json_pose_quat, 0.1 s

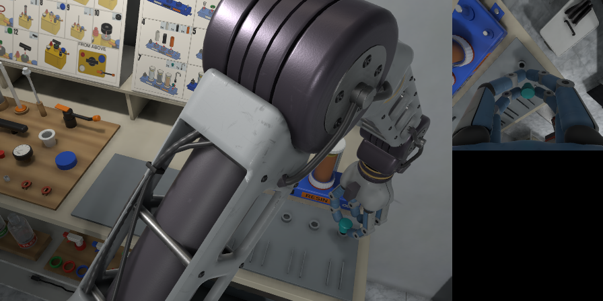R 796 -270 91, 1 0 -100, -66 -75 -1, 0, tips 18 -9 143, 18 5 142, -18 18 146, -18 -18 147. Camera 287 -162 748, 66 21 -72, 32 -95 2
{"arm": {"position": [0.796, -0.270, 0.091], "rotation": [0.004, -0.936, 0.351, -0.002], "gripper": 0.000, "thumb": [0.018, -0.009, 0.143], "index": [0.018, 0.005, 0.142], "middle": [-0.018, 0.018, 0.146], "ring": [-0.018, -0.018, 0.147]}}

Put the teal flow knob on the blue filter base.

{"arm": {"position": [0.835, -0.291, 0.096], "rotation": [-0.001, -0.896, 0.443, -0.001], "gripper": 0.013, "thumb": [0.018, -0.016, 0.146], "index": [0.018, 0.013, 0.145], "middle": [-0.018, 0.014, 0.145], "ring": [-0.018, -0.014, 0.146]}}
